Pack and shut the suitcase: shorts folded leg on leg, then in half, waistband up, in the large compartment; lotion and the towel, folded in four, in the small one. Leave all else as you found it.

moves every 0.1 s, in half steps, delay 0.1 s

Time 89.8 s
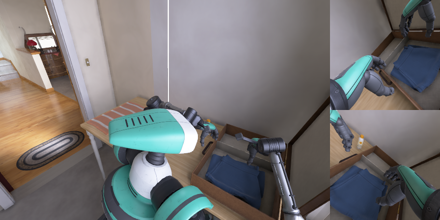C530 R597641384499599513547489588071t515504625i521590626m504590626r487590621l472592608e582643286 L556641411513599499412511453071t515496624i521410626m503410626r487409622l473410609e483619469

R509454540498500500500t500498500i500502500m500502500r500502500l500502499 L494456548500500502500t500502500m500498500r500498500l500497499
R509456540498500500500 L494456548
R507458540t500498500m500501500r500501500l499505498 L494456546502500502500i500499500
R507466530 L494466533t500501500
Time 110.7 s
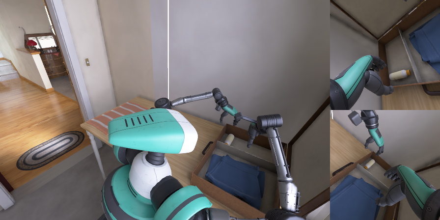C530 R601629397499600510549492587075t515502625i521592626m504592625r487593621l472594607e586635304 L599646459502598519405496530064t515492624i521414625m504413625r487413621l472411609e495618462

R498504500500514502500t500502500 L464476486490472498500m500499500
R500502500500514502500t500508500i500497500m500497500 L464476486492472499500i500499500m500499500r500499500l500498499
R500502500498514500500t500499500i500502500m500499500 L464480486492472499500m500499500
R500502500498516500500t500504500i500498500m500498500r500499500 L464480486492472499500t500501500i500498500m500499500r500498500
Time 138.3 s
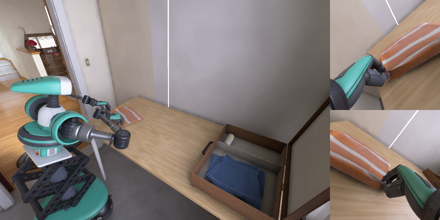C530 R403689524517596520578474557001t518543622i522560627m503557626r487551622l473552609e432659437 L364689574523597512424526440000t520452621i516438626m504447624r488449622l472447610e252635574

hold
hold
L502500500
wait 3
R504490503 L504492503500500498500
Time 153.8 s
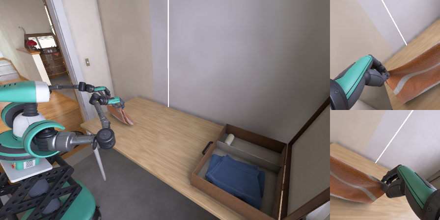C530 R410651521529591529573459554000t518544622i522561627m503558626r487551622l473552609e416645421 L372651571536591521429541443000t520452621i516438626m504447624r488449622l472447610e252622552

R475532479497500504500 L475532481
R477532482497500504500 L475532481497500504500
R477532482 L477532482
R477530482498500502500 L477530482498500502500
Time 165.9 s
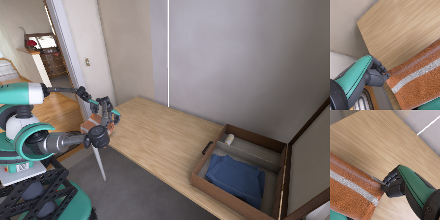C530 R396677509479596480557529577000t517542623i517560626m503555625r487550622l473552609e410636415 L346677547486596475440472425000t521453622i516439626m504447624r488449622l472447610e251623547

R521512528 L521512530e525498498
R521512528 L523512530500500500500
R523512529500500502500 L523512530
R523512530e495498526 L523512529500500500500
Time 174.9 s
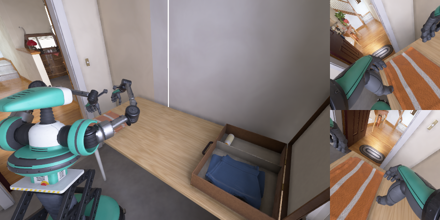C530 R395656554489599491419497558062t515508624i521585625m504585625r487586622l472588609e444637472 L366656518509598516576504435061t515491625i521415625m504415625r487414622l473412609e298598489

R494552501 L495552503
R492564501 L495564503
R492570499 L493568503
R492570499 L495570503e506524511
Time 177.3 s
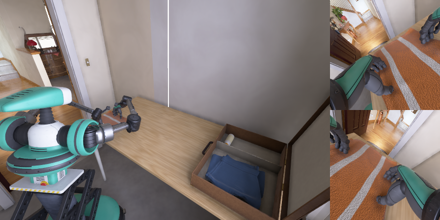C530 R391692554489599491418496558061t515509624i521584625m504585625r488583621l472585609e445651469 L364692520509598516576504435060t515491624i521417625m504415625r488416622l473415609e301616497

Rt502533492i500482497m500489498r500495500l500496500 L500506502t502466492i499518497m500511499r500505500l500503500
Rt501522495m500489499r500493500l500493500 Lt501476494i500514498m500512499r500508500l500507500
Rt500506499i500492499m500491500r500491500l500491500 Lt500494499m500510500r500510500l500510500
Rt499496503i500497501r500492501l500492500 Lt499504502i500503500r500509500l500509500
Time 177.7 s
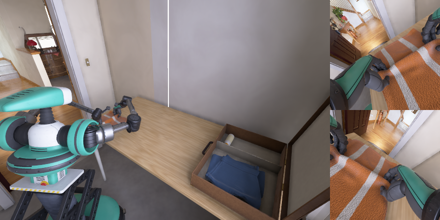C530 R391692555489599491418496557016t517540619i521567623m505574623r487576621l472578609e445652469 L364692520508598516576504436014t517459619i521433623m504425624r488423622l473422609e301616497

Rt499491503i500501501m500499501r500497501l500498500 Lt499509504i500498501m500501501r500503500l500502500
Rt498485503i500507501m500504501r500504500l500505500 Lt499516504i500492501m500496501r500496500l500495500
Rt498481503i500511501m499507501r500508500l500508500 Lt499520504i500488502m500493502r500493500l500491500
Rt499483502i500510501r500508500l500507500 Lt499518502i500489501r500493500
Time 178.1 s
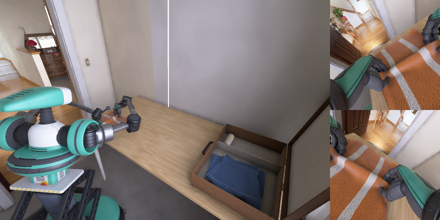C530 R391692555489599491418496557023t516532622i521568624m505571624r487571622l472573609e445651469 L364692520508598516576504435021t516467622i521433624m504429624r488429622l473427609e301616497

R500504500t499487501i500508501m499506501r500506500 L500506500t499515501i500492501m499494502r499494500
Rt500490501m500504501 Lt498512500i500495500m499495501r499496500
Ri500503500r500502500 Lt498510500m499495501r499497500
Rt500499500i500498500m500499500r500498500l500498500 Lt499502501i500502500m500499501r500501500l500502500
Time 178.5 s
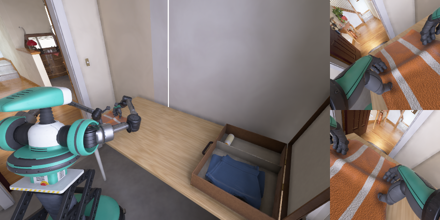C530 R391692555489599491418496558047t515516624i521579626m504578625r487579622l472580609e445651469 L364692520508598516576504436044t516483624i521421626m504425625r487422621l473421609e301616497

Rt500509499i500496500r500494500l500495500 Lt500493500i500504500m500501500r500507500l500506500
Rt501520497i500491499m500496499 Lt500484498i500508499m500503500l500505500
Rt502530493i500487498m500493499 Lt501475495i500511498m500505499
Rt502527492i500486497m500492499r500496500l500497500 Lt501476494i500512498m500507499r500503500l500502500
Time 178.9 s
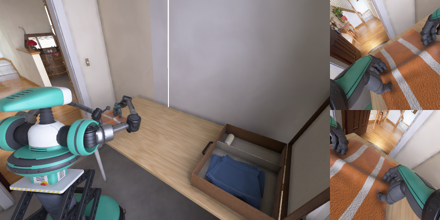C530 R391692554489599491418496558039t516522624i521575625m504576625r487575622l472576609e445651469 L364692520508598516576504435039t516479624i521425625m504425625r487426622l473425609e301616497

Rt501514496m500493499r500495500l500495500 Lt501487497m500507500r500505500l500504500
Rt500502500i500495499m500495500r500495500l500495500 Lt500499500i500503500r500506500l500506500
Rt499496502i500498500m500497500r500498500l500498500 Lt499505503m500504501r500506500l500506500
Rt499489504i500501501m500499501 Lt499505503i500500501
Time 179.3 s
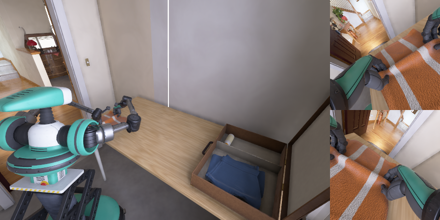C530 R391692555489599491418496557010t517542619i521565624m504569624r487569622l472571609e445652469 L364692520508598516576504436011t517459620i521435624m504432624r487432622l472430609e301616497

Rt498484504i500504501m500500501r500501500l501501500 Lt499506502i500499501m500501501r501501500l500501500
Rt499489503i500502501r500499500l501499500 Lt499511502i500498501r501498500l500498500
Rt499497502i500502501m500501501r500496500l500496500 Lt499512502i500498501
Rt500507499i500497500m500499500 Lt499511502
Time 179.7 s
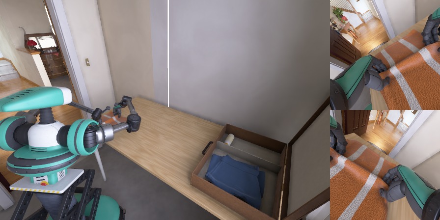C530 R391692555489599491418496558024t516529623i521567625m504569625r487569622l473571609e445651469 L364692520508598516576504436017t516466623i521435625m504433624r488434622l472432609e301616497

Rt501514496i500494498m500497499 Lt499508502i500498501m499500501
Rt501519494i500491498m500495499r500498500l500498500 Lt499502501i500501500m500502501r500502500l500502500
Rt501516495i500491498m500495499 Lt500496499i500503499m500501500r500505500l500505500
Rt501511496r500498500 Lt501485496i500508498m500503499r500506500l500505500
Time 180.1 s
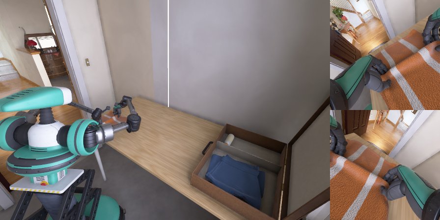C530 R391692555489599491418496558010t516540621i521563624m504567624r487565622l472566609e445651469 L364691520508598516576504436025t516473624i521434626m504433625r488433622l472431609e301616497

Rt501508497m500496499r500498500l500498500 Lt502477493i500512497m500505498
Rm500496499r500498500l500498500 Lt502477491i500512496m500506498
Ri499493498r500498500 Lt502480491i499512496m500507499r500502500l500502500
Rt501511496i499491497m500495499l500499500 Lt501480491i499513495r500502500l500502500
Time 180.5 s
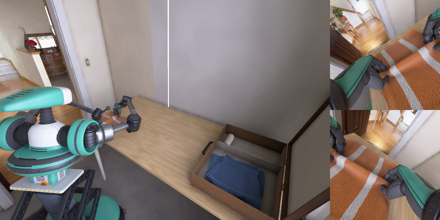C530 R391692555489599491418496557007t516543621i521562624m504566624r487562622l472564609e445652469 L364692520508598516576504435006t517460621i521440624m504437623r488438622l472436609e301616497

Rt502520490i499486495m500493498 Lt502479490i499514495m500507499r500502500l500502500
Rt503521490i499485495m500492498r500499500l500499500 Lt502478489i500515494m500507498r500503500l500502500
Rt503521490i499484495r500498500l500498500 Lt502477489i500516494m500508498r500503500l500503500
Rt503521489 Li499517494r500503500
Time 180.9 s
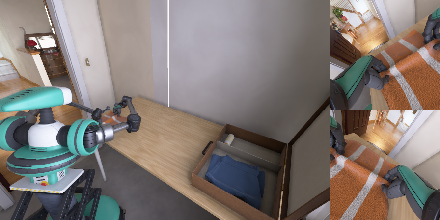C530 R391692555489599491418496557003t516545620i521561624m504564624r487561622l472563609e445651469 L364692520508598516576504435004t517458621i521440624m504439624r488440622l472439609e301616497

Rt503522488i500483494m501492497r500498500l500498500
Rm501491497r500498500 Lt502476488i498518493m500508497r500503500l500502500
Rr500498500l501498500
Li500519493m501508498
Rt502523488 Ll500501500
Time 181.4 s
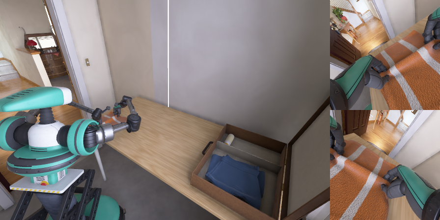C530 R391692555489599491418496558002t517545621i521561625m504562624r487559622l472560609e445651469 L364692520508598516576504435002t517458621i520440625m504440624r488444622l472443609e301616497

Ri499483494r500499500 Lt502475487r500502499
Rm500491497 Li498519492m500509497l500501500
Ri499482493r500498500 Lt501474487r500502500l500501500
Rl500499500
Rt502524487i498482493
Lt501473486i497519492l500501500
hold
R502504500 L502504498
R502494500m500491496 L502494498i497520492m500509497
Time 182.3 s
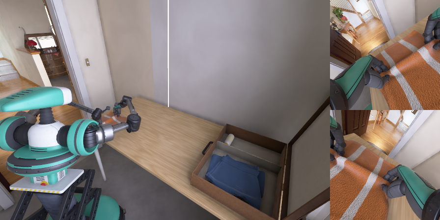C530 R391692555489599491418496557002t516545621i521561625m504562625r487557622l473558609e445651469 L364692520508598516576504435002t518458622i523441625m504441624r488446622l472445609e301616497

R502480500 L500482498r500501499
R502462500 L500464500m500509496r500502500l500501500
R500448500m501491497 L500450500t502472486i498521492
R498444498 L500444498m501509496
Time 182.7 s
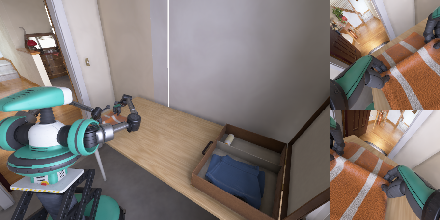C530 R391688555489599491418496557001t516545621i521561625m503561625r487557622l473558609e445650469 L364688520508598516576504435001t518458622i522441626m504442625r488447622l472445609e300614497

R498442500 L498446498e490472490
R500444500t503524487i499481493r500499500l500499500 L500446500t501471485m501509496r500501499l501501500e488470490
R500446500 L500444500i494520491m500509496e488472490
R500444500 L500444500500502500500r500501500l500501500
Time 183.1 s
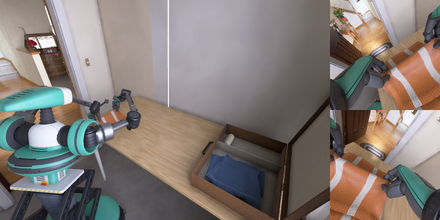C530 R391676555489599491418496558001t516545621i521561625m504561625r487557622l473558609e445646470 L364676520509598516576504435001t519459623i526443626m505443625r488448622l472446609e298609495

R502444500t503525487r500498499 L502446502t500470484
R506446501500502500500m500491496e497472506 L503448505500502500500m500509496l500501500
R509446504500504500500e497472504 L505446509500504500500
R513446504500506500500e498474502 L505448509502506500500e497466481
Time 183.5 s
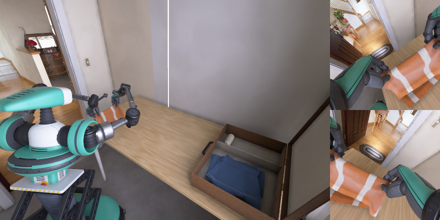C530 R392664555489599491419496558001t516545621i520561625m504561625r487556622l473557609e444641472 L364664520509598516576503435000t520459623i526443626m504444624r488449622l472447609e296604493

R515448505502508500500i500480492l500499500 L506448511502506500500r500501500e499456473
R518448503502510498500 L508448514504508501500e500468480
R522450504504510501500t503525486 L509450516504510501500e498480487
R526454505504514501500m501491496 L511454520504514499500e495486491
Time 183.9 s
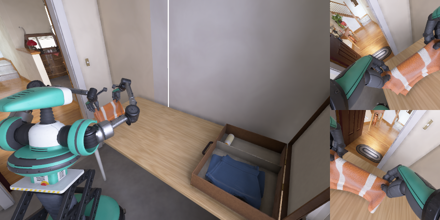C530 R395652556489599493422496563000t517545622i523560625m503560625r487555621l473557609e444635472 L366652523509598517572505431000t520459623i526443626m503444624r488450622l473448609e296597489

R528460503504516501500 L510460522506516499500
R528466501506518501500 L510466522506516501500t500470484
R529470499506520501500 L510470522506518501500
R529476497506520501500 L511476520506518499500
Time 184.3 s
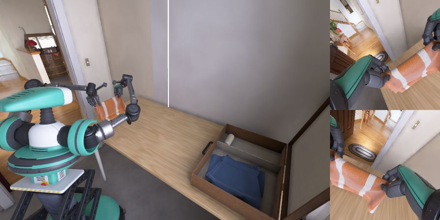C530 R401643557487599498430492571000t517545622i524560625m504560625r487555621l473556609e446632469 L368643527511598519564507424000t520459623i526443626m503444624r488450622l473448609e295594487

R529478497506518501500 L511478520506518499500
R529478499506518501500 L512480522506518499500
R531478499506520501500 L512480524506518499500
R531480499506520499500 L514478525506518499500
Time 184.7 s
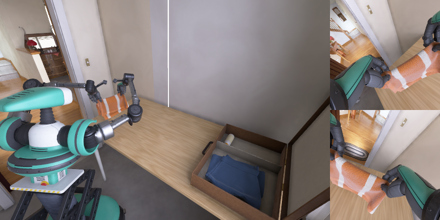C530 R407638557486599504441488580000t517545622i524560625m504560625r487555621l473556609e450631465 L371639532514597521553511416000t520459623i526443626m503445624r488450622l473448609e293594487

R531480499506520499500 L516478523506518499500
R530478501504520499500 L518478525506518499500
R532478502504520499500 L519478528506518499500m501508497
R532478502504518499500 L519480528507518497500
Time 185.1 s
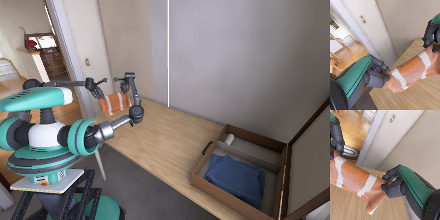C530 R414634557488599510454485587000t517545621i524560625m504560625r487555621l473556609e453630461 L374634538517596523541514410000t520458623i526443626m503445624r488450622l473448609e293594488

R532480502506518499500 L521480528505518497500i493520491
R534480504507520497500 L523480532505518497500t500470484
R534480504505520497500e506486487 L525482533505518497500l500501500
R534482504505520497500 L524482535505518497500t499469484
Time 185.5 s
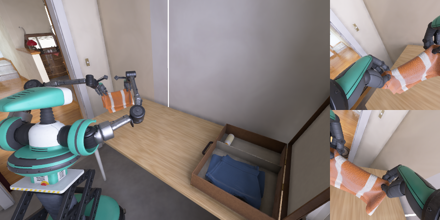C530 R422630558491598516466482592000t516546621i524560625m504560625r487555621l473556609e455629459 L379630545521595524529517406000t521459623i528444626m504446624r488450622l473448609e293596489

R532484504505518497500 L525482533505518497500i491519492
R524488502505514497500 L520488526505514497500r500501500
R516492501502510498500 L513492517502508498500i492521491
L505496507502504498500m501507497
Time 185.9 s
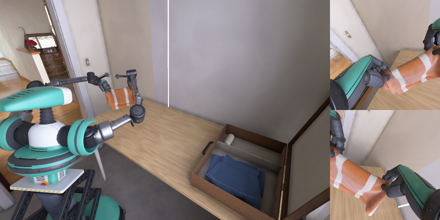C530 R428626559495598520478479595000t516546621i524560625m504560625r487555621l473556609e456627457 L384626552525594523518519403000t520458623i525443626m504447624r488450622l473449609e295598490

R500498500
Li495522490
Lt500469484
Li496523490
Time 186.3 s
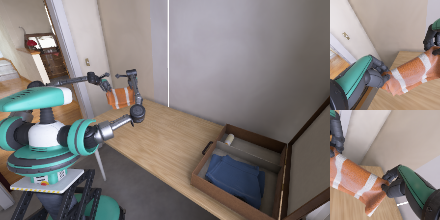C530 R429626559496598520480479596000t516546621i524559625m504560625r487555621l473556609e456627457 L385626553526593524516520403000t519458623i524442626m504447624r488451622l473449609e295599490

hold
hold
R500500500 Lt501470483l500501500
hold
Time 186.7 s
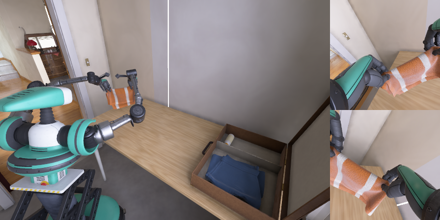C530 R429626559496598520480479596000t516546621i524559625m504560625r487555621l473556609e456627457 L385626553526593524516520403000t519457623i521442627m504447624r488451622l473449609e295599490

hold
hold
hold
hold
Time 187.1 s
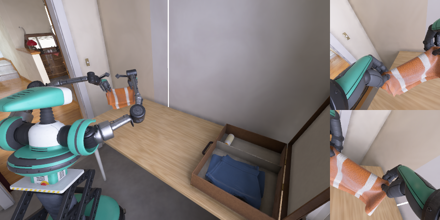C530 R429626560496598520480479596000t516546621i524559625m504560625r487555621l473556609e456627457 L385626553526593524516520403000t519457623i521442627m504447624r488451622l472450609e295599490

hold
hold
hold
hold
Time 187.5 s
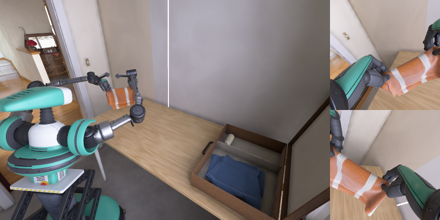C530 R429626560496598520480479596000t516546621i524559625m504560625r487555621l473556609e456627457 L385626553526593524516520403000t519457623i521442627m504447624r488451622l473450609e295599490

hold
hold
hold
hold
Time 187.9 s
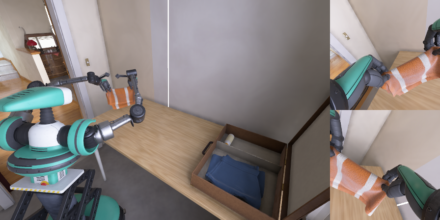C530 R429626560496598520480479596000t516546621i524559625m504560625r487555621l473556609e456627457 L385626553526593524516520403000t519457623i521442627m504447624r488451622l473450609e295599490

hold
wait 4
B500499499
B501495495
B503487488
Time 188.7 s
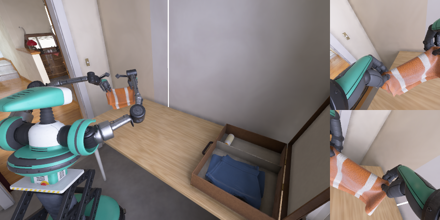C530 R430626559496598520480479596000t516546621i524559625m504560625r487555621l473556609e456627457 L385626553527593524516520403000t519457623i521442627m504447624r488451622l473450609e296599490

B504478480
B505470472
R509502497 B507462465
B508456459
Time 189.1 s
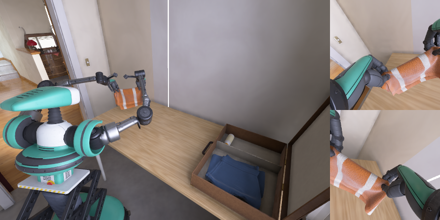C530 R451626553497598521487479597000t516546621i524559625m504561625r487555621l473556609e468627450 L406626550528593522509520402000t519457623i521442627m504447624r488451622l472450609e309599493

B508450453
B508444448
B509439444
B510436440
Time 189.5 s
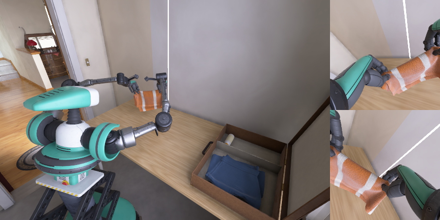C530 R496626536500598521501479598000t515546621i524559625m504561625r487555621l473556609e496627432 L451626539531593517495520402000t519457623i521442627m504447624r488451622l472450609e345599497

B510433437
B510431436
B510430436
B510431436
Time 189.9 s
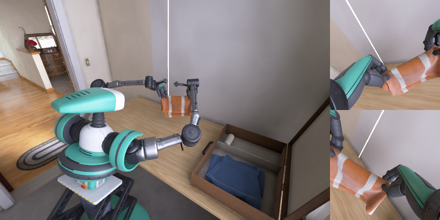C530 R549626503504598520520479596000t515546621i524559625m504561625r487555621l473556609e529627402 L506626515534593511476520405000t520457623i521442627m504448624r488451622l473450609e393599494

B510432436
B510434438
B510438442
B509442446
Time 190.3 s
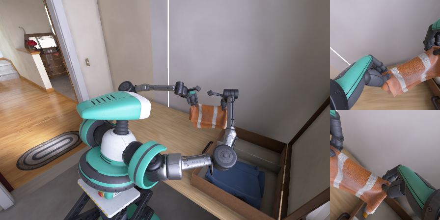C530 R595626461508598519538479590000t514546621i524559625m504561625r487555621l473556609e557627365 L555626480535594505459520411000t520457623i521442627m504448624r488451622l473450609e440599481

B508447451
B508453457
B507461463
B506468469
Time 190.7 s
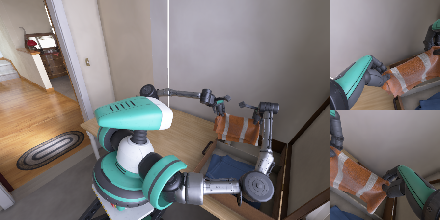C530 R624626424510598518550479584000t514546621i524559625m504561625r487555621l473556609e573627333 L587626449535594500447520418000t520457623i521442627m504449623r488451622l473450609e475599465

B504475476
B503483484
B502492492
hold
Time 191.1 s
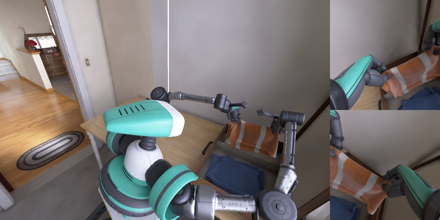C530 R635626406511598518555479581000t514546621i524558625m504561625r487555621l473556609e579627316 L600626433535594498441520422000t520457623i521442627m504449623r488451622l473450609e492599455

hold
hold
hold
hold
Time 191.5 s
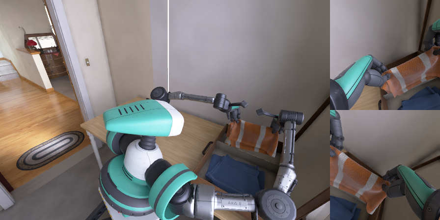C530 R635626407512598517555479581000t514546621i524558625m504561625r487555621l473556609e579627316 L599626434536593497441520421000t520457623i521442627m504449623r488451622l473450609e492599455

hold
hold
hold
hold
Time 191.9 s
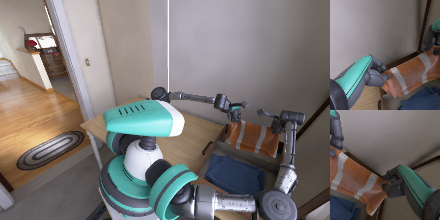C530 R635626407512598517555479581000t514546621i524558625m504561625r487555621l473556609e579627316 L599626434536593497441520422000t520457623i521442627m504449623r488451622l473450609e492599455

hold
hold
hold
hold
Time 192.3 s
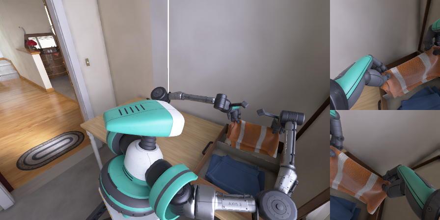C530 R635626406512598517555479581000t514546621i524558625m504561625r487555621l473556609e579627316 L600626434536593497441520422000t520457623i521442627m504449623r488451622l473450609e492599455

hold
hold
hold
hold
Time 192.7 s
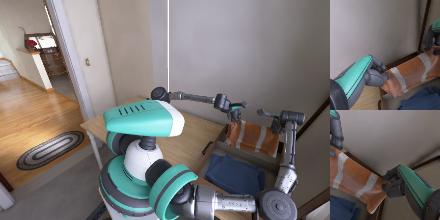C530 R635626406512598517555479581000t514546621i524558625m504561625r487555621l473556609e579627316 L599626434536593497441520422000t520457623i521442627m504449623r488451622l473450609e492599455

hold
hold
hold
hold
